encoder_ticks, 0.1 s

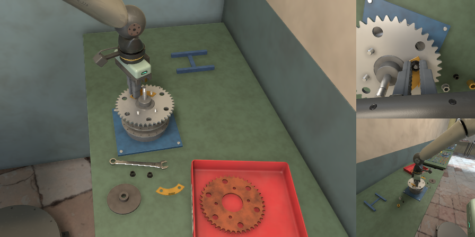R joints 0 30 8 102 -5 48 166, 552 55 122, 0 0 -100, -41 91 0, 11. Torso joints 536. Camera 487 -669 777, 18 66 -73, 97 -22 4
2048,2389,2138,3210,1990,2595,3934,11,536

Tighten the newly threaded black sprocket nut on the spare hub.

2048,2389,2137,3210,1990,2594,3934,21,536
